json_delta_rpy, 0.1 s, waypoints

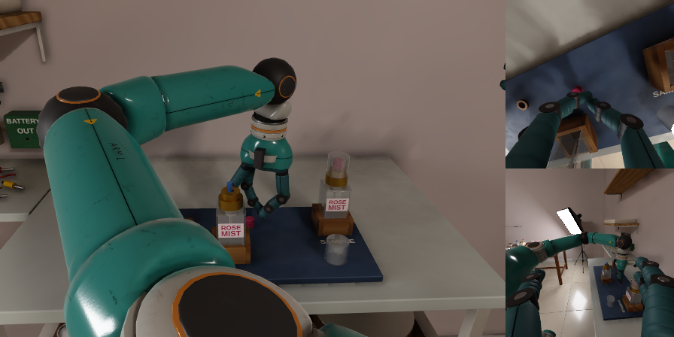R 456 -84 322, -14 99 -7, 99 14 2, 126, tips 0 -75 146, 12 74 147, -12 74 147. L 582 262 55, 1 5 -100, -24 -97 -5, 6, tips 0 5 145, 12 -5 147, -12 -32 147. Base. Camera -45 196 430, 90 12 -42, 14 -99 2

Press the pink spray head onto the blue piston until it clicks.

{"left": {"position": {"x": -0.6, "y": -0.8, "z": 4.8}, "rotation": {"roll": -0.6, "pitch": 0.0, "yaw": 0.0}, "grip": 0.03, "thumb": {"thumb_x": 0.0, "thumb_y": -0.3, "thumb_z": 0.8}, "index": {"index_x": 0.0, "index_y": 1.3, "index_z": -0.2}, "middle": {"middle_x": 0.0, "middle_y": 4.2, "middle_z": 0.0}}, "base": {"forward": -0.2, "left": -0.1, "turn_left": 0.0}}
